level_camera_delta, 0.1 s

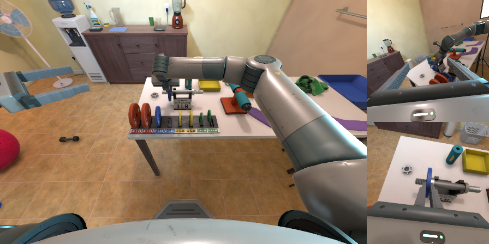R -85 439 612, -1 81 59, 100 0 2, 12. L -360 222 373, 67 16 73, 73 6 -68, 128. Base. Camera 571, 0 77 64, 100 0 0

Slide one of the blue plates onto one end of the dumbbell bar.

R501496499502500500488 L500500499500500500500 B500500500
